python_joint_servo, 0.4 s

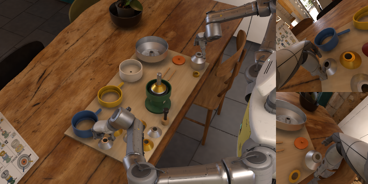R joints 69 123 -90 115 -117 59 -92, 375 -644 129, 0 0 -100, 42 -91 0, 104, tips 9 -11 133, 25 111 135, 7 113 135, -11 44 72. L joints 79 36 -87 95 45 -66 86, 730 27 63, 0 0 -100, -100 6 0, 24, tips 15 -23 122, 17 -78 123, 7 -47 80, -11 -44 71. Torso joints 640. Base. Camera 314 924 1396, 18 -67 -72, -97 -25 -1
right.servo_j([1.198, 2.142, -1.572, 2.015, -2.034, 1.028, -1.606])
right.gripper.move(0.104)
right.move_thumb(0.009, -0.011, 0.133)
right.move_index(0.025, 0.111, 0.135)
right.move_middle(0.007, 0.113, 0.135)
right.move_ring(-0.011, 0.044, 0.072)
left.servo_j([1.378, 0.636, -1.518, 1.665, 0.787, -1.154, 1.500])
left.gripper.move(0.024)
left.move_thumb(0.015, -0.023, 0.122)
left.move_index(0.017, -0.078, 0.123)
left.move_middle(0.007, -0.047, 0.080)
left.move_ring(-0.011, -0.044, 0.071)
torso.move(0.640)
base.move(0.000, 0.000, 0.000)

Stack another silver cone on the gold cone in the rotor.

right.servo_j([1.198, 2.141, -1.571, 2.014, -2.033, 1.029, -1.607])
right.move_thumb(0.009, -0.010, 0.133)
right.move_index(0.025, 0.113, 0.134)
right.move_middle(0.006, 0.113, 0.135)
left.servo_j([1.361, 0.627, -1.524, 1.660, 0.763, -1.151, 1.513])
left.move_thumb(0.015, -0.022, 0.122)
left.move_middle(0.007, -0.047, 0.079)
